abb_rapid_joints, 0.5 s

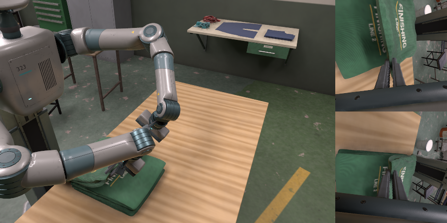R joints 82 23 -92 82 -67 102 -29, 530 -108 160, -57 0 -82, -82 0 57, 8. L joints 101 14 -127 80 -41 81 137, 529 82 161, -57 0 -82, -82 0 57, 8. Torso joints 760. Base. Camera 990 -577 872, -36 74 -57, 90 44 1
T_ROB_R: MoveAbsJ [81.6,23.1,-91.8,81.7,-67.0,101.7,-29.4], vmax, fine, tool0;
T_ROB_R: g_MoveTo 7.7;
T_ROB_L: MoveAbsJ [101.5,13.6,-127.2,80.4,-41.4,80.7,137.0], vmax, fine, tool0;
T_ROB_L: g_MoveTo 7.6;
Set_torso [760.4];
Set_base [0.0,0.0,0.0];

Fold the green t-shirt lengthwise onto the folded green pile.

T_ROB_R: MoveAbsJ [81.0,19.3,-94.8,70.9,-68.3,101.3,-37.2], vmax, fine, tool0;
T_ROB_R: g_MoveTo 5.0;
T_ROB_L: MoveAbsJ [96.1,11.2,-125.8,69.8,-43.7,84.3,132.9], vmax, fine, tool0;
T_ROB_L: g_MoveTo 4.5;
Set_torso [759.2];
Set_base [0.0,-0.1,0.0];
